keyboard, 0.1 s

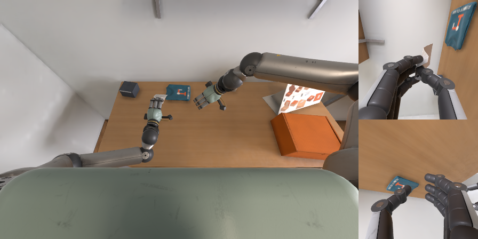R 125 539 420, -38 90 22, -75 -16 -64, 26, tips 0 -23 145, 23 21 146, 0 21 146, -23 21 147. L -120 551 437, 7 9 99, -1 100 -9, 0, tips 0 4 144, 23 0 144, 0 -8 147, -23 0 145. Base. Head 0 60. Camera 1622, 0 87 49, 100 0 0

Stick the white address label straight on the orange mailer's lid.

L> ring 0 -2 1 B -4 -27 0.0
